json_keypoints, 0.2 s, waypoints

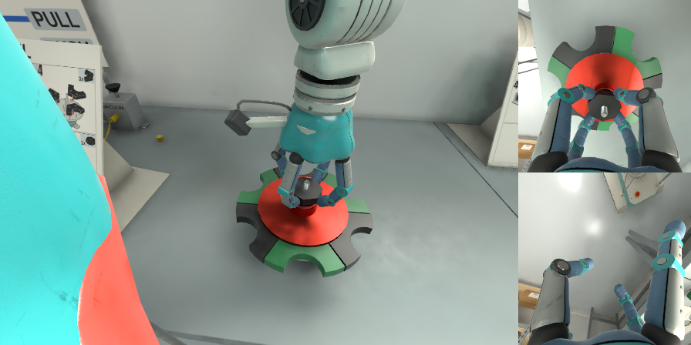R 281 -391 144, 1 -1 -100, 94 33 1, 46, tips 0 -29 123, 93 0 111, 0 29 123, -96 0 109. L 323 193 110, 0 0 -100, -14 99 0, 37, tips 0 25 122, 26 0 122, 0 -26 123, -25 0 122. Base. Head 50 42. Camera 130 64 339, 48 57 -66, 76 -64 0
{"right": {"points": [280.3, -390.2, 263.8, 250.2, -401.6, 143.6, 312.1, -380.0, 144.0], "thumb": [0.0, -29.5, 122.9], "index": [93.1, 0.0, 111.3], "middle": [0.0, 29.5, 122.7], "ring": [-95.9, 0.0, 108.8]}, "left": {"points": [322.3, 192.7, 230.5, 318.6, 221.3, 110.5, 326.4, 164.5, 110.4], "thumb": [0.0, 25.1, 122.2], "index": [25.7, 0.0, 122.0], "middle": [0.0, -25.6, 122.6], "ring": [-25.1, 0.0, 121.9]}, "base": [0.0, 0.0, 0.000], "head": [0.870, 0.727]}

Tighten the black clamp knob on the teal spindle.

{"right": {"points": [281.1, -389.7, 263.5, 250.8, -401.8, 143.5, 312.3, -380.3, 143.5], "index": [96.0, 0.0, 108.5], "ring": [-96.2, 0.0, 108.5]}, "left": {"points": [323.8, 192.6, 231.7, 323.2, 214.2, 111.7, 324.6, 171.5, 111.6], "thumb": [0.0, 14.1, 117.9], "index": [10.4, 0.0, 115.9], "middle": [1.0, -8.5, 115.6], "ring": [-10.3, 0.0, 116.0]}, "base": [-0.4, 0.0, -0.001]}
